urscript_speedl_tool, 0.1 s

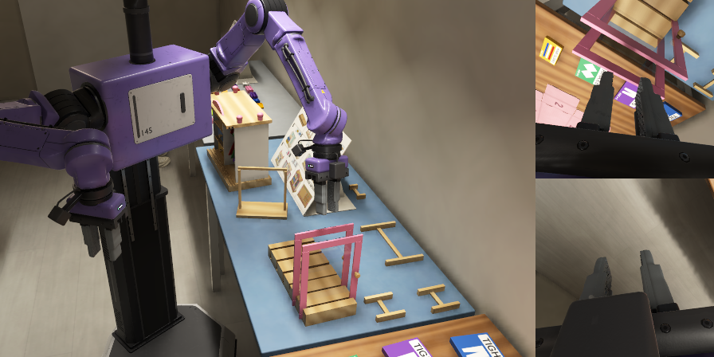R -314 617 817, 0 100 0, 97 0 -25, 34. L 145 661 1045, 4 96 -29, 81 14 56, 26. Base. Camera 962, 0 49 87, 100 -1 0

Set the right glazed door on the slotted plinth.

speedl(in_tool([0.000, 0.000, 0.000, 0.00, 0.00, 0.00]), a=5) # right
rq_move(162) # right
speedl(in_tool([-0.003, -0.064, 0.047, -0.24, 0.22, -1.15]), a=5) # left
rq_move(183) # left
set_base([0.000, 0.000, 0.00])
